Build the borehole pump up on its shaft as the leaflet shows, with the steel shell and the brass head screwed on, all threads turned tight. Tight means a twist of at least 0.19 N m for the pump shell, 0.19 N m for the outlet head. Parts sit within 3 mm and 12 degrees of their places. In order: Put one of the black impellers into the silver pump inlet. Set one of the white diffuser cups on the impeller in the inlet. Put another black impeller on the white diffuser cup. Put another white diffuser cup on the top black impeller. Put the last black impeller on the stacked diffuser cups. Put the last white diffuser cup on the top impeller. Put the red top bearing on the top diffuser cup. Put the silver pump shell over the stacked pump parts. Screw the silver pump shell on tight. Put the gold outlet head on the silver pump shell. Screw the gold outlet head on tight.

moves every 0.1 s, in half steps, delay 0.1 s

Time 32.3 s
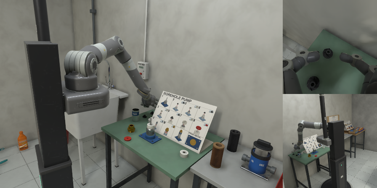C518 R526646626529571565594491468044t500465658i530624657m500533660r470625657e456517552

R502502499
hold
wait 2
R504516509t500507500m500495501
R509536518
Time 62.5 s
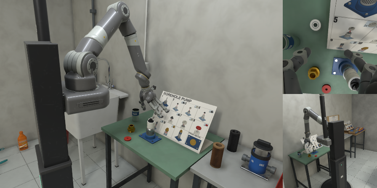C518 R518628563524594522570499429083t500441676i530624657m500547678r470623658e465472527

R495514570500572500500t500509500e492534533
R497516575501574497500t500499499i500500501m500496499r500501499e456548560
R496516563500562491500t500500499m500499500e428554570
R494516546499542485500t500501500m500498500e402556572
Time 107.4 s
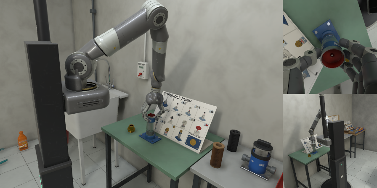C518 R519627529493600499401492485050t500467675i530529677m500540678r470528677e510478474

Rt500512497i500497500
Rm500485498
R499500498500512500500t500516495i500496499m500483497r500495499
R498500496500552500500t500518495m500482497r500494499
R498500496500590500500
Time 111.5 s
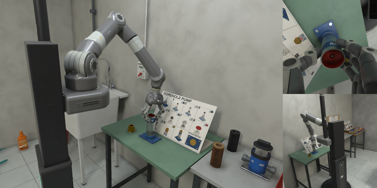C518 R520627529493600498404493475049t500468675i530522676m500540679r470527677e459484539

R500500500500496500500
hold
hold
Ri500498500
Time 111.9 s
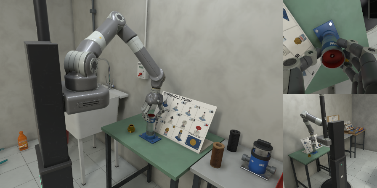C518 R520627529493600498404493475049t500468675i530525676m500540679r470527677e459484539

hold
Rt500511497i500499500m500488498r500496499
Rt500502500i500500499m500498500r500499500
Rt500499500i500502500m500501500r500501500
Rt500498500i500503500m500502500r500503500
Rt500497500i500504501m500503500r500504500
Rt500493500i500510501m500506500r500509500
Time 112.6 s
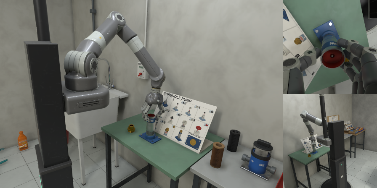C518 R520627529493600498403493475054t500466676i530526676m500543679r470529677e459484539

Rt500487500i500515501m500508499r500514500
Rt500490500i500513501m500504499r500511500
Rt500494500m500499499
Ri500504500m500495499
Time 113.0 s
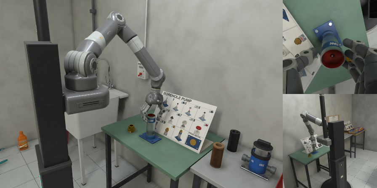C518 R520627529493600498403493475070t500456676i530540678m500549678r470542678e459485539

R500490500500490500500i500502500m500495500
R497464499500466500500
R487444497500440500500
R471438492500416500500
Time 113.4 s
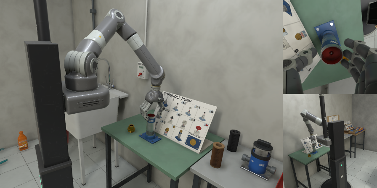C518 R519622529494600497410493458066t500455676i530543678m500544678r470543677e458481537

R457448486500402500500
R445472483498398501500r500501501
R437494482498396501500
R439510481500396500500
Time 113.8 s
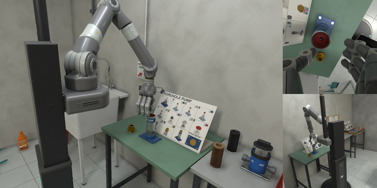C518 R509613526497600493463493407066t500455676i530543678m500544678r470544678e453466526

R442518482500396500500
R441520485498396501500
R441524494498396501500
R443530506500396500500
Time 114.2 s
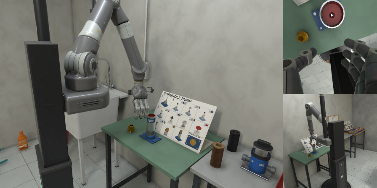C518 R496617522503600493542492410066t500455676i530543678m500544678r470544678e453459517

R452534520503396501500
R464536536508398498500
R478534545514414497500
R490522534519448497500
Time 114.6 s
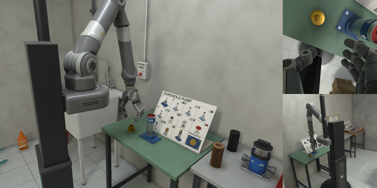C518 R486625528508600501594493467066t500455676i530543678m500544678r470544678e461459515

R499512521522474500500e587510450
R503508514525482501500e587512445
R502508513525484501500
R501510515523484502500
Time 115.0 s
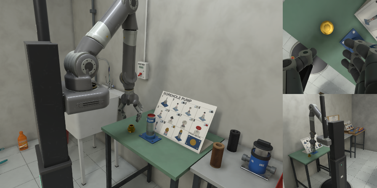C518 R485628534507598519599495490066t500455676i530543678m500544678r470544678e477462507

R503512514525484501500e572530457
R505522518535490503500e589552455
R501530524547498505500e611582449
R503536523550502506500e615604449
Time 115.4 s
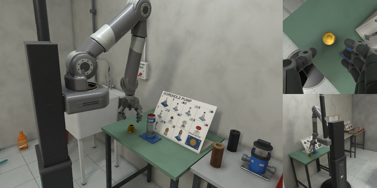C518 R485632539503591541600496500066t500455676i530543678m500544678r470544678e493469499

R502540517546502506500e607618446
R500536509536502504500
R501522502
R503508496505502502500
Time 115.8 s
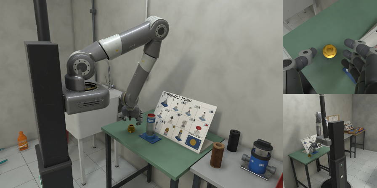C518 R485638544501575566600499500066t500455676i530543678m500544678r470544678e514491489

hold
R501502497
hold
hold
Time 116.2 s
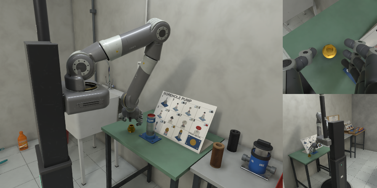C518 R485639543501575567600500499066t500455676i530543678m500544678r470544678e516494487

R499502498
hold
hold
hold
R501508506486504498500t500502500i500498500m500497500r500497500
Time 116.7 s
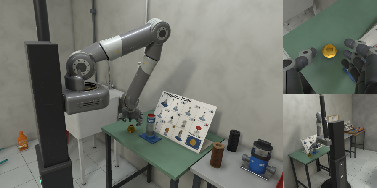C518 R485639543501575566600500499066t500455676i530543678m500544678r470544678e516494487

R501514515470508499500t500503500i500499500m500499500r500498500
R496512520464510500500t500509499i500496500m500495499r500495499e433450585
R496510518462510499500t500503500i500499500m500498500r500498500e420450590
R498510514461512497500i500499500r500498500
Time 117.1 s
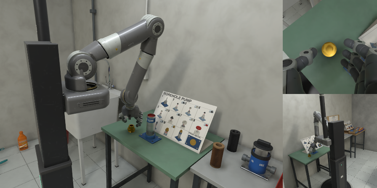C518 R485642545504585553600499494060t500458676i530542678m500542678r470541678e508488499

R498510514462512499500i500499500m500499500
R497508517462510501500m500499500
R501508515465510502500t500499500
R500510513465510502500
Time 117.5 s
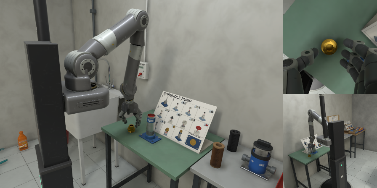C518 R485645548507596527599497487057t500459676i530540678m500540678r470540678e489480518

R498520514465510502500
R497532517470510502500
R499534512480506501500
R502528504
